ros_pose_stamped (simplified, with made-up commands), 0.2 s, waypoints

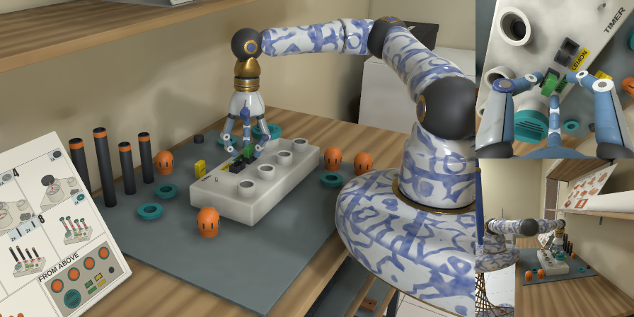R 511 -37 914, -2 9 -100, 100 1 -2, 44, tips 0 -30 147, 26 15 147, -27 15 147. Base. Camera -78 880 1433, 50 -74 -45, -84 -55 -2
pose: {position: {x: 0.5114, y: -0.0371, z: 0.9141}, orientation: {x: -0.705, y: -0.708, z: -0.023, w: 0.041}}
gripper: {position: 0.0445}
thumb: {thumb_x: 0.0000, thumb_y: -0.0303, thumb_z: 0.1468}
index: {index_x: 0.0260, index_y: 0.0149, index_z: 0.1465}
middle: {middle_x: -0.0266, middle_y: 0.0149, middle_z: 0.1467}
base: {forward: 0.0000, left: 0.0000, turn_left: 0.000}

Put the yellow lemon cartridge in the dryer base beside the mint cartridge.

pose: {position: {x: 0.5114, y: -0.0381, z: 0.9165}, orientation: {x: -0.705, y: -0.708, z: -0.024, w: 0.041}}
gripper: {position: 0.0420}
thumb: {thumb_x: 0.0000, thumb_y: -0.0288, thumb_z: 0.1463}
index: {index_x: 0.0252, index_y: 0.0144, index_z: 0.1460}
middle: {middle_x: -0.0247, middle_y: 0.0145, middle_z: 0.1461}
base: {forward: 0.0001, left: 0.0000, turn_left: 0.000}
